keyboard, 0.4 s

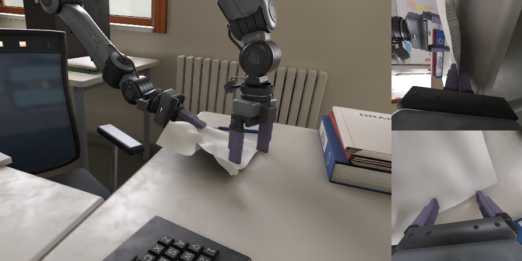R 142 277 606, 3 100 -3, 74 0 67, 90. L 29 269 721, 85 31 -42, -28 95 14, 6. Base. Camera 291, 3 36 93, 100 -7 0

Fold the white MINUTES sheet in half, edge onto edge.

R> d2 r24 s2 L> x6
